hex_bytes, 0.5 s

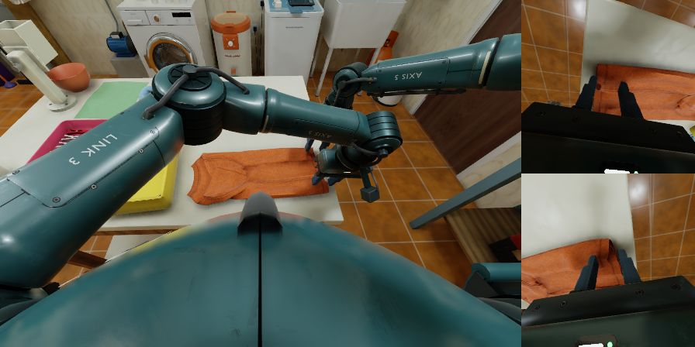R 165 437 403, -16 99 -4, 99 16 1, 35. L 168 436 282, -15 97 18, -99 -14 -5, 36. Base. Head 0 55. Camera 1355, 0 82 57, 100 0 0

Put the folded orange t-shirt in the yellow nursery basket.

81D7FE87E7E4801802AE48187C28878308037F5B7A800800800800800
